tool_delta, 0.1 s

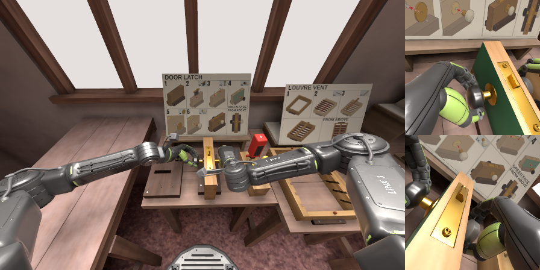R 90 501 358, 4 94 33, -1 -33 94, 40, tips 15 22 124, 24 77 125, 6 77 125, -10 40 62, -21 39 56. L -33 504 362, 71 69 -14, 1 -21 -98, 39, tips 15 -19 124, 24 -73 125, 6 -73 125, -10 -43 56, -22 -42 51. Base. Head 0 43. Camera 593, 0 69 72, 100 0 0

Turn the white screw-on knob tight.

R500500500500500500485t502519495i499491499m500489498r500501497l500500497 L499500501501500499485t506471493i497516496m501515495r500500500l500500500 B500500500
